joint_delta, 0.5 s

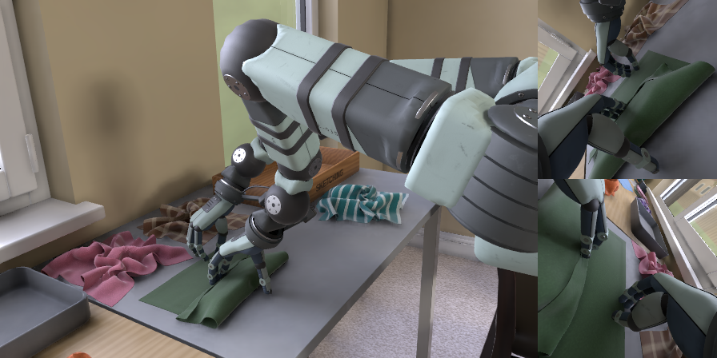R joints 94 2 36 48 3 -29 -69, 645 -14 753, 2 0 -100, 49 87 1, 14, tips 13 26 104, 17 52 105, 3 53 105, -10 54 102. L joints 111 -2 41 101 49 24 15, 518 44 755, 2 1 -100, -100 -9 -2, 81, tips 13 10 103, 18 -89 104, 3 -89 105, -11 -89 102. Torso joints 645. Base. Camera 13 657 1223, 55 -77 -33, -82 -57 -4

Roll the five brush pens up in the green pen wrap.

R497500500498500500499501t500499500i500500500m500501500r500500500 L503504499512494506495496t500494501i500506501m501505501r500506500 B500500500
